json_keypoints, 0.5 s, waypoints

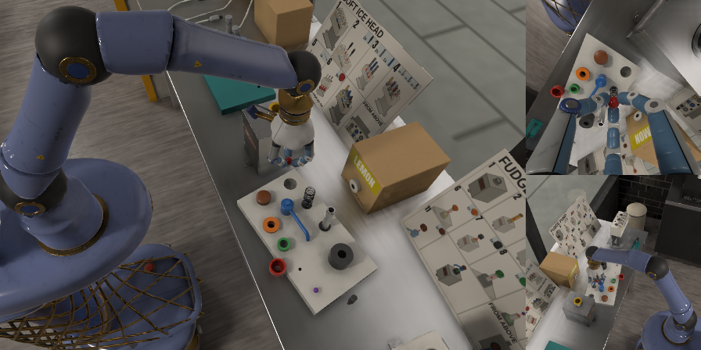R 564 -56 197, 1 0 -100, 97 25 1, 13, tips 0 -14 146, 13 7 146, -12 7 146. Camera 343 -461 847, 19 50 -84, 94 -34 1
{"arm": {"points": [563.1, -56.0, 316.5, 548.4, -60.5, 196.4, 580.4, -52.2, 196.7], "thumb": [0.0, -14.3, 146.4], "index": [13.2, 7.4, 146.2], "middle": [-12.2, 7.1, 146.3]}}

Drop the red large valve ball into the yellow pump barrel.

{"arm": {"points": [585.2, 56.8, 349.5, 576.2, 54.6, 229.4, 596.4, 58.6, 229.6], "thumb": [0.0, -6.2, 142.7], "index": [2.3, 1.8, 140.7], "middle": [-2.2, 1.2, 140.6]}}
